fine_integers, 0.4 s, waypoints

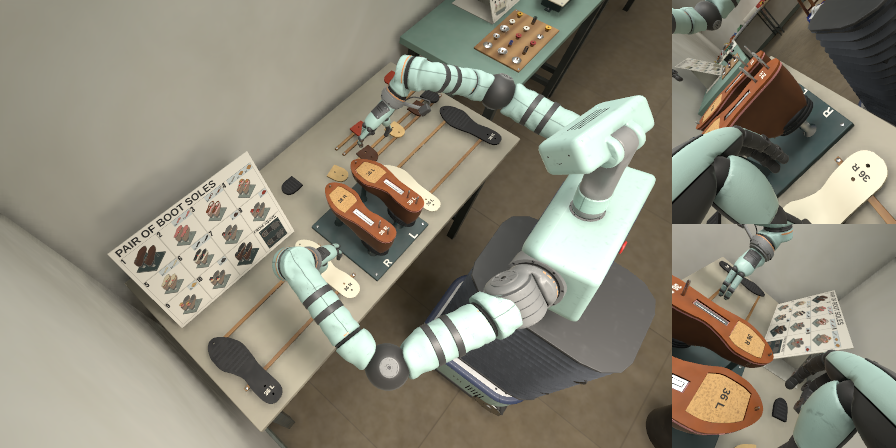R 600 54 263, 0 0 -100, 39 92 0, 45, tips 13 0 101, 12 78 101, 6 37 62. L 499 377 135, 0 0 -100, 0 100 0, 63, tips 13 -1 105, 18 -77 105, 3 -77 105. Base. Camera 213 692 1158, 30 -37 -88, -78 -63 -1
59983,5400,26348,6262,30752,-17,4454,1273,38,10111,1243,7843,10145,559,3661,6240,49930,37715,13463,58,31397,13,6317,1253,-141,10450,1791,-7720,10531,336,-7717,10538,0,0,0

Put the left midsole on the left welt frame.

60019,5347,26331,6259,30754,-14,4418,1266,29,10134,1237,7837,10148,561,3669,6175,49957,37670,13464,54,31395,22,6339,1256,-88,10446,1787,-7738,10529,338,-7699,10536,-145,2328,-672
